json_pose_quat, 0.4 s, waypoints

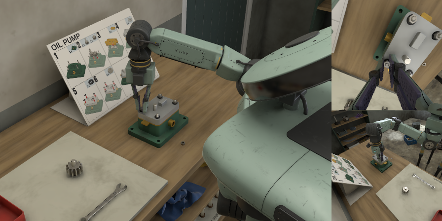R 704 -73 110, 0 0 -100, -76 -65 0, 11. Base. Camera -154 598 848, 61 -55 -57, -67 -75 1
{"arm": {"position": [0.704, -0.073, 0.110], "rotation": [0.000, 0.908, -0.419, -0.001], "gripper": 0.011}, "base": [0.000, 0.000, 0.000]}

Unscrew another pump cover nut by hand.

{"arm": {"rotation": [0.001, 1.000, 0.023, -0.001], "gripper": 0.000}}
